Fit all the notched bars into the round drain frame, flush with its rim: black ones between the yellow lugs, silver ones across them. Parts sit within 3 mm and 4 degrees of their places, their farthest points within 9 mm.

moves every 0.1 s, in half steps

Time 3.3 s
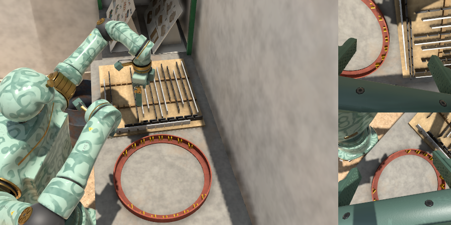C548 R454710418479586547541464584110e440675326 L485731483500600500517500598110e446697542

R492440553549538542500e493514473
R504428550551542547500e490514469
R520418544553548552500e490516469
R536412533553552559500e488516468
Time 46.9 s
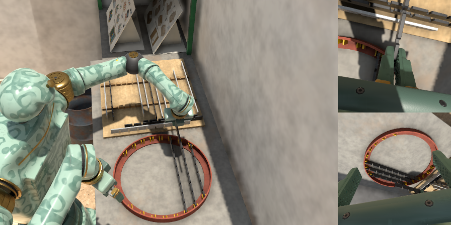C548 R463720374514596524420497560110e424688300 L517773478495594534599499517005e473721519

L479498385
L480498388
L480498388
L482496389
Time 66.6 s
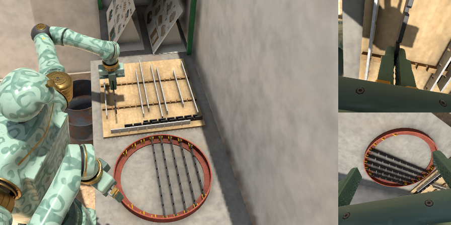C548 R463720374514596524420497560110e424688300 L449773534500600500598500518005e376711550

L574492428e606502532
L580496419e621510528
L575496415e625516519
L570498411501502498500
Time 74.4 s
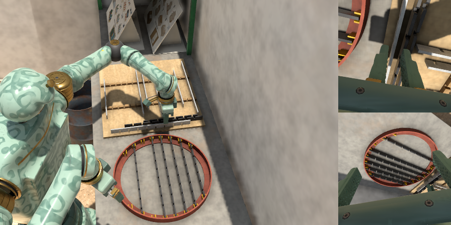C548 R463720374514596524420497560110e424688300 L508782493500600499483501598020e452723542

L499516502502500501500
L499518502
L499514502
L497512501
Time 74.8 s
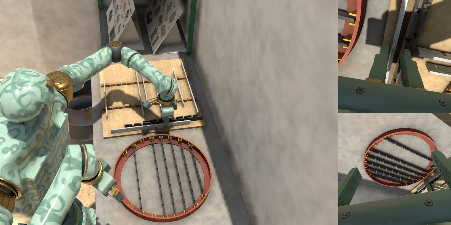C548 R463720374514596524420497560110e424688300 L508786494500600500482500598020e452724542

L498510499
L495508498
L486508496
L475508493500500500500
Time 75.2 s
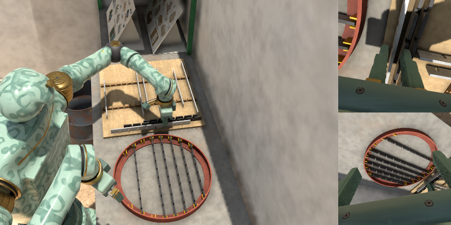C548 R463720374514596524420497560110e424688300 L506786493500600500482500598020e451725542

L467508492
L461508489
L459508488
L457508488
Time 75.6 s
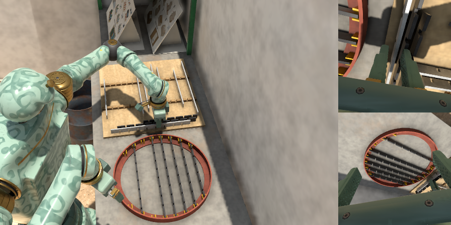C548 R463720374514596524420497560110e424688300 L499786491501600500482500598020e448724544

L459508488
L468508492
L478508495
hold
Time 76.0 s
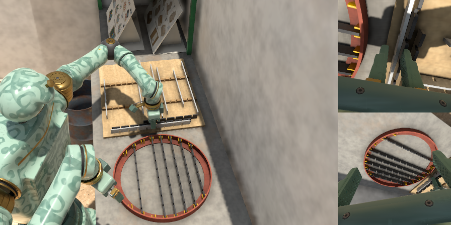C548 R463720374514596524420497560110e424688300 L494786489501600500482500598020e446724546

hold
hold
L495496498
L496486498499500502490
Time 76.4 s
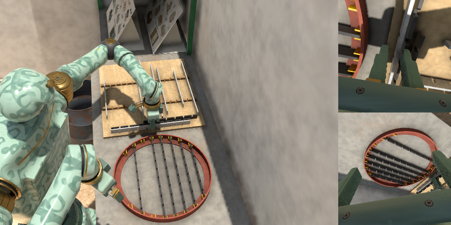C548 R463720374514596524420497560110e424688300 L493785489500600500483500598020e446724546

L508478506
L522478514
L545486527
R500500500 L566494538498500499500
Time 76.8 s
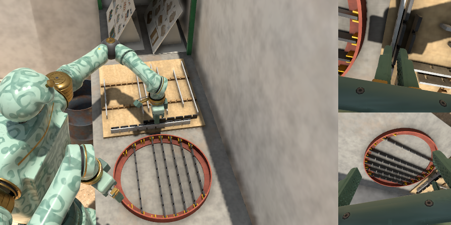C548 R463720374514596524420497560110e424688300 L500782493500600500482500598010e447723545

L575498542
L572500541
L554500531
L532500521
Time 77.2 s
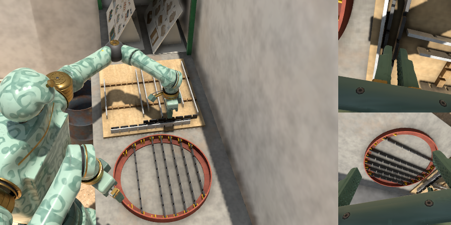C548 R463720374514596524420497560110e424688300 L513782501500600499482501598010e451724542

L515498511
hold
hold
L498500499500498500500
hold
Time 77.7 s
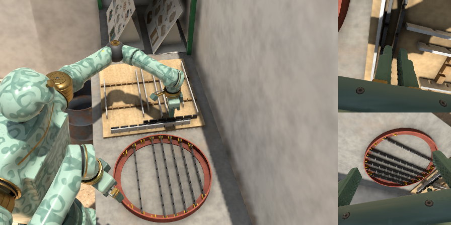C548 R463720374514596524420497560110e424688300 L514782502500600499482501598010e452724542

hold
L500506500
L503512499
L501514498
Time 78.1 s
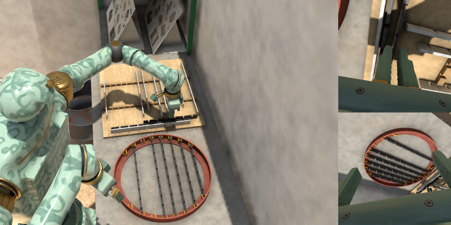C548 R463720374514596524420497560110e424688300 L514783502500600499482501598010e452724542

L500512500
L499512502
L499512502
L498512499
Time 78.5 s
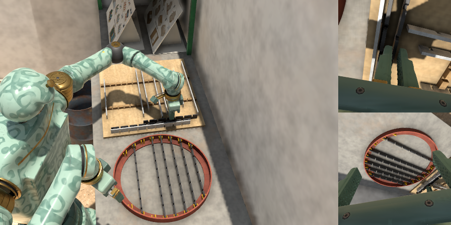C548 R463720374514596524420497560110e424688300 L515786502500600499482501598010e452725541

L499510497
hold
hold
hold
L499506502
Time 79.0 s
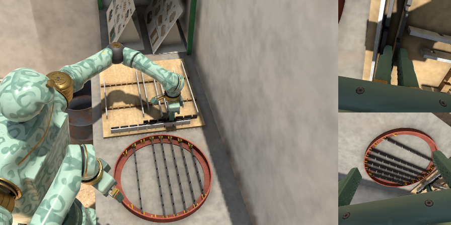C548 R463720374514596524420497560110e424688300 L514787501500600499482501598010e452726541

L499510502
L500514500
L498512499
L498508499
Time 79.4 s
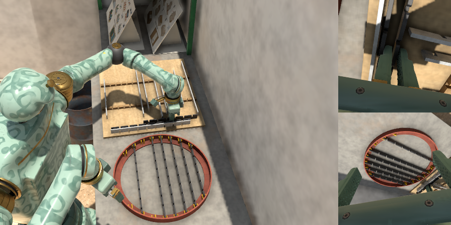C548 R463720374514596524420497560110e424688300 L515790501500600499482501598010e452727541

hold
hold
L500498500503500499490
hold
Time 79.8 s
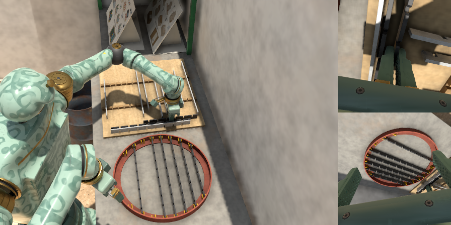C548 R463720374514596524420497560110e424688300 L515791501500600500482500598005e452727541

L500498500500502500500
hold
hold
hold
L498486499
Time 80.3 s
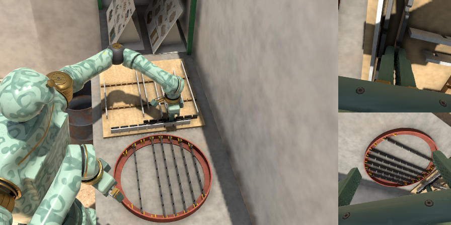C548 R463720374514596524420497560110e424688300 L515790502500600500482500598004e453727541

L498470499
L498454499
L496444498
L494440493
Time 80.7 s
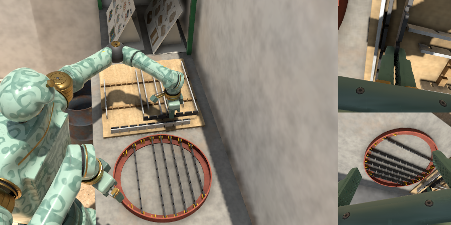C548 R463720374514596524420497560110e424688300 L514782501500600500482500598005e452724542

L491448485
L487460479500510500500
L483474470500522500500
L469484447500536500500
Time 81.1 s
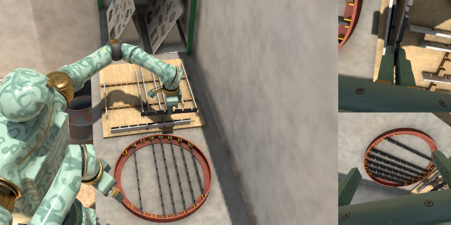C548 R463720374514596524420497560110e424688300 L512774498500600500487500599005e452722541

L455492423500548500500
L447496408500554500500
L444498405499556502500
L443498402499558502500
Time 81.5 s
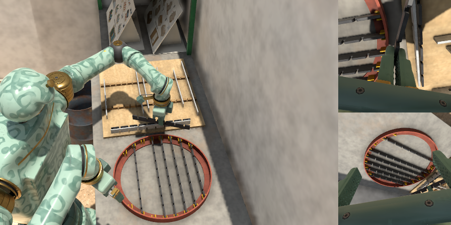C548 R463720374514596524420497560110e424688300 L502773479501600500527500596005e457722538

L445498403499558502500
L444498400500558500500
L442498400500558500500
L443498402500558500500
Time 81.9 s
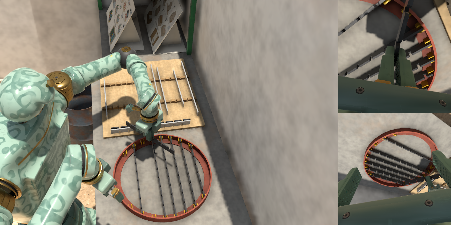C548 R463720374514596524420497560110e424688300 L490773458501600500565500576005e466723528

L444498405499556502500
L443500402499556502500
L445500403497556501500
L449500409497556501500
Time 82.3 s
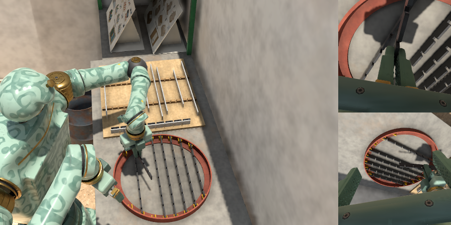C548 R463720374514596524420497560110e424688300 L478773438500600500590500544005e477724512

L454502421500548500500
L466510443500536500500
L482518468498522499500
L489530484
